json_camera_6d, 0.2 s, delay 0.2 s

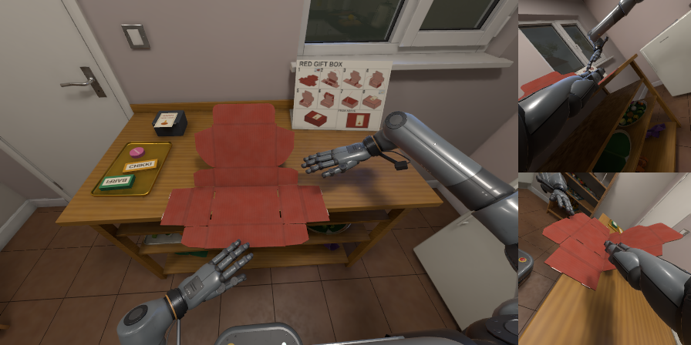R 247 15 651, -18 66 73, -98 -17 -9, 28, tips 58 103 74, 33 142 96, 6 153 101, -22 145 97. L -81 295 548, 46 25 85, -59 80 9, 28, tips 58 -103 74, 33 -143 96, 6 -153 101, -21 -139 103. Base. Head -4 47. Camera 1404, 0 -68 -73
{"right": {"position": [0.247, 0.015, 0.651], "rotation": [-0.061, 0.729, -0.682, -0.982, -0.167, -0.090], "gripper": 0.028, "thumb": [0.058, 0.103, 0.074], "index": [0.033, 0.142, 0.096], "middle": [0.006, 0.153, 0.101], "ring": [-0.022, 0.145, 0.097]}, "left": {"position": [-0.081, 0.295, 0.548], "rotation": [0.661, 0.545, -0.516, -0.591, 0.802, 0.090], "gripper": 0.028, "thumb": [0.058, -0.103, 0.074], "index": [0.033, -0.143, 0.096], "middle": [0.006, -0.153, 0.101], "ring": [-0.021, -0.139, 0.103]}, "base": [0.000, 0.000, 0.000], "head": [-0.071, 0.821]}

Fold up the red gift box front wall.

{"right": {"position": [0.157, 0.015, 0.613], "rotation": [-0.074, 0.721, -0.689, -0.989, -0.140, -0.040], "gripper": 0.028, "thumb": [0.058, 0.103, 0.074], "index": [0.033, 0.142, 0.096], "middle": [0.006, 0.153, 0.101], "ring": [-0.022, 0.145, 0.097]}, "left": {"position": [-0.060, 0.324, 0.582], "rotation": [0.624, 0.569, -0.535, -0.595, 0.790, 0.147], "gripper": 0.028, "thumb": [0.058, -0.104, 0.074], "index": [0.033, -0.143, 0.096], "middle": [0.006, -0.152, 0.101], "ring": [-0.022, -0.144, 0.097]}, "base": [0.000, 0.000, 0.000], "head": [-0.072, 0.821]}
